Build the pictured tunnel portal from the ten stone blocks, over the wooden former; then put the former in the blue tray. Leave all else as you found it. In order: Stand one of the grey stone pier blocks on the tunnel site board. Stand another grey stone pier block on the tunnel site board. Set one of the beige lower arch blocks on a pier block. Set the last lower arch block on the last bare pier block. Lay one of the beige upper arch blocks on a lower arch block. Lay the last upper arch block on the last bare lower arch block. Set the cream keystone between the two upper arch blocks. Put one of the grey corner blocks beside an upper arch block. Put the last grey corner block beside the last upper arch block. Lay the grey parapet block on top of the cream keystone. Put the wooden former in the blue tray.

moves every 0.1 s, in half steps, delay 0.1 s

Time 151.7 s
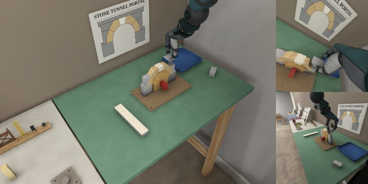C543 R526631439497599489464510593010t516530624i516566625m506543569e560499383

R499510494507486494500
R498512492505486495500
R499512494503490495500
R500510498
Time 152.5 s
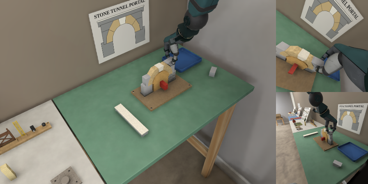C543 R526635438502600492456508589010t516530624i516566625m506543569e559502384

R500502500
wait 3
Rt500502500i500498500
Rt501500500i500501500
Rt500498500i500502500
Rt500496500i500504500
Rt500495500i500505500
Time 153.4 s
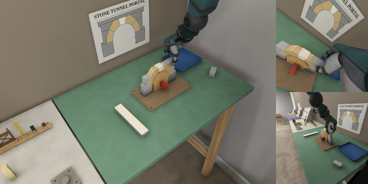C543 R526636438502600492456508589012t516528624i516568625m506543569e559502384

Rt500495500i500503500m500500501
Rt500496500m500500503
Rm500500504
Rt500498500i500501500m500500504
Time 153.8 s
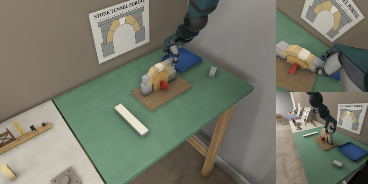C543 R526636438502600492456508589019t516523624i516572625m506543570e559502384

hold
Rm500500502
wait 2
R500486500
R502472500
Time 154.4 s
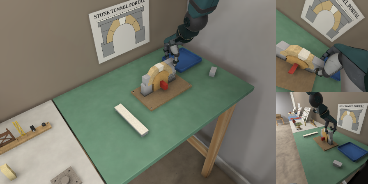C543 R526636438502600492456508589021t515522624i516573625m506543574e559502384

R517468502504500499500
R538478506507496496500t500498500i500501500
R566502510518486490500
R589524513531474481500
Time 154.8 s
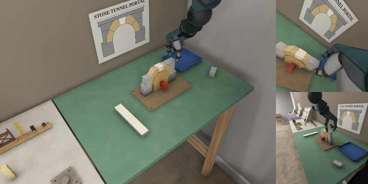C543 R530631439503600495455506589022t515522624i516573625m506543574e562498383

R601542512540462470500
R605552511548456460500
R607558511551458454500
R607558511548464450500
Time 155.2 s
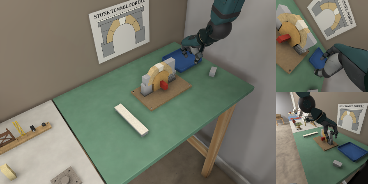C543 R550638442520595525434494575023t515520624i516574625m506543574e568503389

R601556512539474454500
R589552511530484462500
R559540507518494478500
R530528504
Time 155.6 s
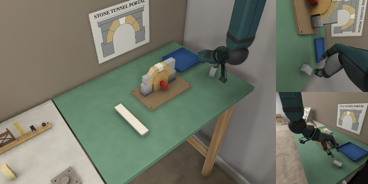C543 R571649446539573556419498559023t515520624i516574625m506543574e576520398

R513516501502502498500
hold
hold
hold
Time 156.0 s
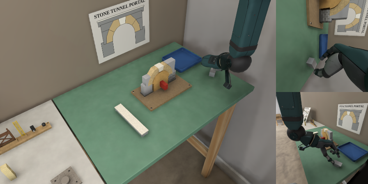C543 R575653446541570558419499559023t515520624i516574625m506543574e578525399

hold
R500514502
R500528502502498498500t500505500i500496500
R500534500
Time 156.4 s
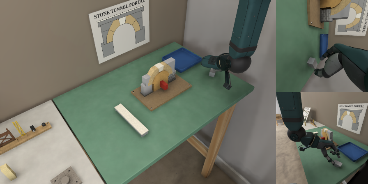C543 R575655447542570558419500559023t515520624i516574625m506543574e578526400

R498530500i500496500
Rt499504500i499495500
R500506500
Rt500503500i500495500
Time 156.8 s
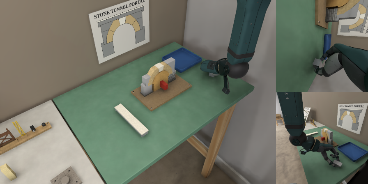C543 R575659447542569559418500558015t515526624i515568625m506543574e578532401

Rt500504500i500495500
Ri500495500
Rt500499500i500499500
R500500500498500500500t501503499i501496498m500500499
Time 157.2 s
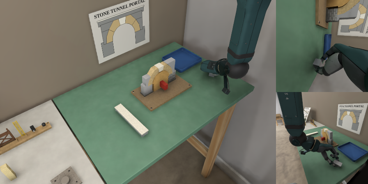C543 R575660447542569559418500558011t515528624i515565626m506543574e578532401

R500500500493504506500m500500497
R498498500488510511500t501506499i501495499
R501496504480518519500m500500497
R501496506471526525500m500500497
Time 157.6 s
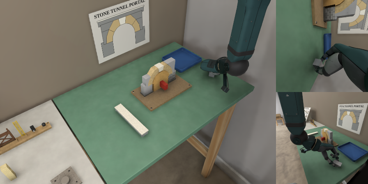C543 R575660447541575552421499562011t515528624i516564625m506543572e578530400

R502496508466536532500t500504499i500495499
R504496509467542534500
R504496509471546535500
R506496507475550536500
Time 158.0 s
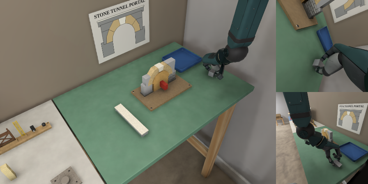C543 R575659447531592523441500581011t514528624i515564625m506543569e580523399

R505496505482552537500
R507498505486552536500
R507500503490554537500
R507500503492554537500
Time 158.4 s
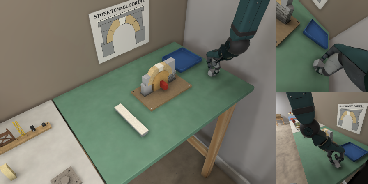C543 R575659448510599503474500597011t514528624i515564625m506543569e583521399

R506502501496552536500
R508502500499546533500
R506502499501534524500
R504502499502522516500
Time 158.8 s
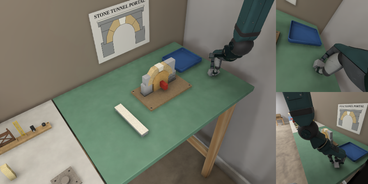C543 R576659448485599501510500599011t514528624i515564625m506543569e586521400

R502504500502510508500
R502508498
R500510498500500500500
R500508500
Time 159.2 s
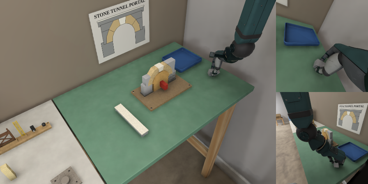C543 R576660448480598503517500599010t515528624i515564625m506543569e586522400

R500488500
R498466498
R482440494500496500500
R462426488500492500500
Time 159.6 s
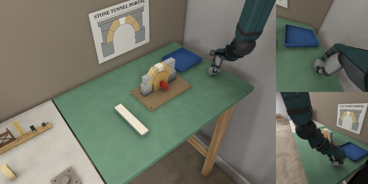C543 R575656447480598503517500599011t515528624i515564625m506543569e586520399

R435424476500484500500
R411428467500478500500
R395436462500474500500
R386444460500474500500
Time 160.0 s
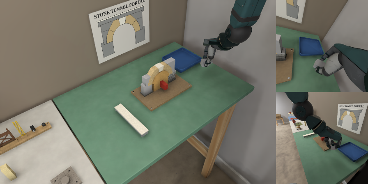C543 R561640442480598501505500600011t515528624i515564625m506543569e579505393

R382450457498472500500
R382452457498472500500
R380454457500472500500
R379454455500472500500
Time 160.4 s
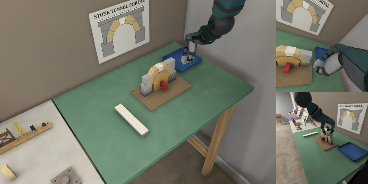C543 R538630433481598497485500599011t515528624i515564625m506543569e568496384

R377458454500472500500
R377464456500474500500t501504499m500500499
R384480458500476500500
R397500460500478500500
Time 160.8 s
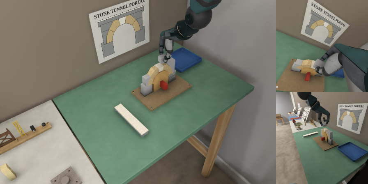C543 R514622425482598494466500594011t515528624i515563625m506543569e557490374

R421526469500484500500
R448544479500490500500
R473546488
R488536494
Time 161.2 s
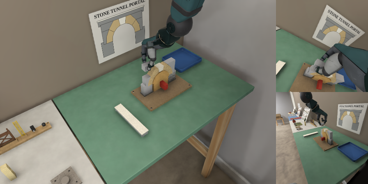C543 R500628419483598491456500590011t515528624i515563625m507543568e548495372

R496520499500500502500
hold
hold
hold
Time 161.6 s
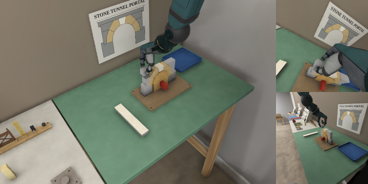C543 R499631419482598492456500590011t515528624i515563625m507543568e546499373

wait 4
R502500500
hold
R502500500
hold
hold
hold
R503504503501496496500
R505510505505492493500
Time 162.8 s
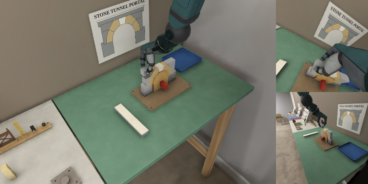C543 R499631419483598492456500590011t515528624i515563625m507543568e546499373

R507512505505492495500
R505510503505494497500
R502510502502496498500
R500510500
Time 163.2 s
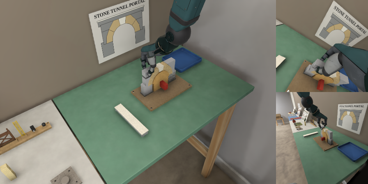C543 R500634420487599494451499587011t515528624i515563625m507543568e546501374

R500510502500500500500
R500508502
hold
hold
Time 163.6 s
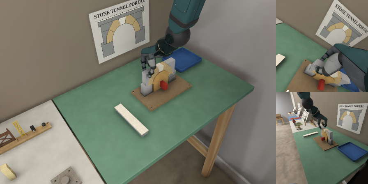C543 R500636420487599494451499587011t515528624i515563625m507543568e545502375

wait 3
Rt500502500i500498500
Rt499500500i500499500
Rt500498500i500502500
Rt500496500i500504500
Rt500493500i500509500m500500502
Rt500495500
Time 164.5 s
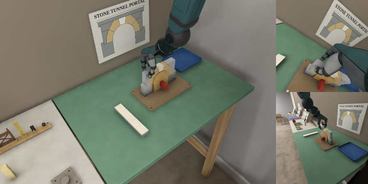C543 R500636420487599494451499587015t515525624i515566626m507543568e545502375

Ri500505500m500499503
Rm500499503
Rm500500504
hold
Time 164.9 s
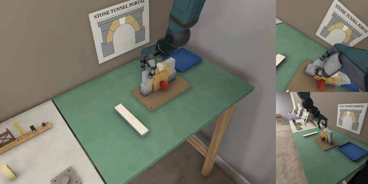C543 R500636420487599494451499587022t515521624i515573626m507542572e545502375

hold
R500488498
R499476494502498500500
R490472476505488497500
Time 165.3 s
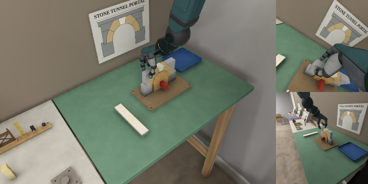C543 R500634420487599494451499587022t515521624i515573626m507543574e546502375

R480474455511478495500t500496500i500504499
R469482435521460491500
R466490424532446487500t500496500i500504500
R465496420540438485500
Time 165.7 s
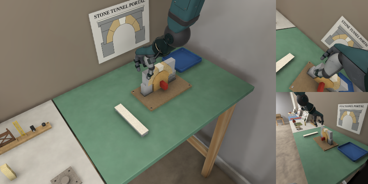C543 R496629410492600503433492574027t515518624i515576625m507543574e544497369

R466500424544438486500
R469506427546438486500
R472514428548440487500
R474524430550442487500
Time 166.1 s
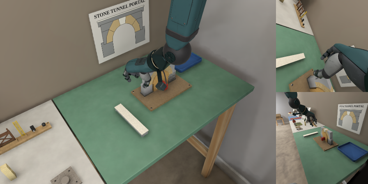C543 R490630396495594533407484532029t515517624i515577626m507543574e537497362

R475536436553444488500
R479552443555446490500
R483568451557450489500
R489582461555456490500
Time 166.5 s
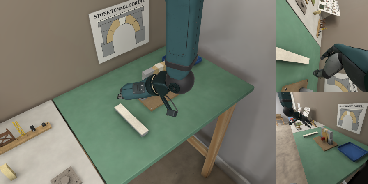C543 R485638385483576563402488487029t515517624i515577626m507543574e527508357

R494586475548466493500
R497568486530480497500
R501544494514492499500
R501520496
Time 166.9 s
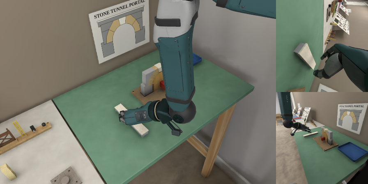C543 R483652381471557577406500465029t515517624i515577626m507543574e519530356

R500508498
R498500498500500500500
hold
hold
R500500500
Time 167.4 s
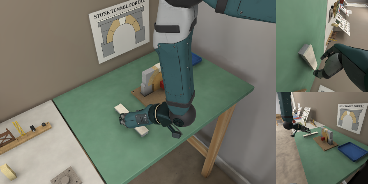C543 R483654381471556577407500464029t515517624i515577626m507543574e518533356

R500502500
R500514500
R500526500t500506500i500495500
R500530500
R500526500i500494500
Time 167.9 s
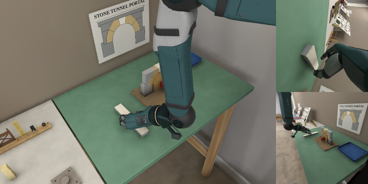C543 R483657381471556577407500464028t515517624i515577626m507543574e518536356

R500516500t500504500i500494500
Rt500503500i500494500
Rt500499500i500494500
Rt501500500i500499500
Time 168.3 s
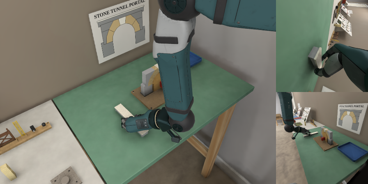C543 R483660381471556577407500464019t515523624i515569626m507543574e518539356

Rt501504500i501495499m500500499
Rt501508499i501494498m500500497
R500500500498500500500
R500500500491504498500t500508498i500493498m500500497
R498498502482508494500t501508499m500500497
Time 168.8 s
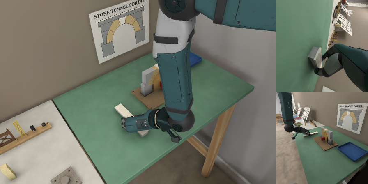C543 R483660381471557577406500465017t515523624i516567625m507543571e518539356

R497496505467516491500m500500497
R495494505456524487500t502507499m500500497
R494492508448534487500
R494494510444540490500i501494499m500500497
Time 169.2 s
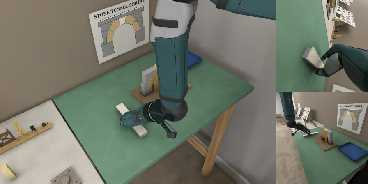C543 R483660381485576563403500478017t514523625i515567625m507543568e519531356

R496494509448546495500
R498496509451550499500
R498496511454552504500m500501499
R498496511457556508500
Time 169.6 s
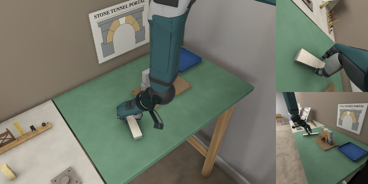C543 R483660381503595532401500511017t514523625i515567625m507543565e522522358

R500498510459558511500
R502500510460558515500
R504500507466556520500
R506500507470552521500
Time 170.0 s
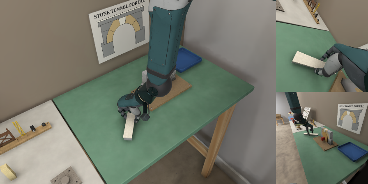C543 R483660382501600501414500551018t514523624i515567625m507544565e524520360

R505500505479538517500
R503502503486524511500
R502504502493512506500
R502508502
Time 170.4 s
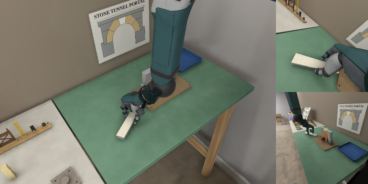C543 R483660382489599489429500570018t514523624i515567625m507544565e524521362

R502510502
hold
R500488502
R500466502
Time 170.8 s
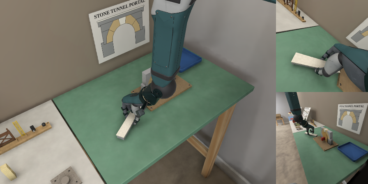C543 R483661382489599489429500571016t515524624i516566625m507544565e524523363

R500436502
R503412505500502500500
R509396514500504500500
R516390525500506500500
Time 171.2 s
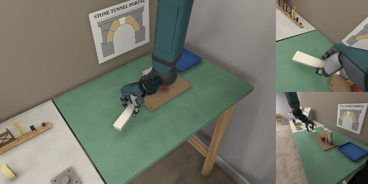C543 R484647383488599489430500571016t516525624i515566625m507544565e527512361

R525398539500510500500
R534414552500514500500
R542438568498518498500
R551458581498522498500
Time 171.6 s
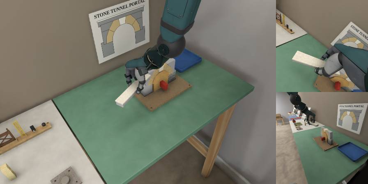C543 R489627392487599490436499577016t516525624i515566625m507544565e538494360

R560480593500524500500
R566494602500526500500
R569502605500526500500
R566504604502524500500
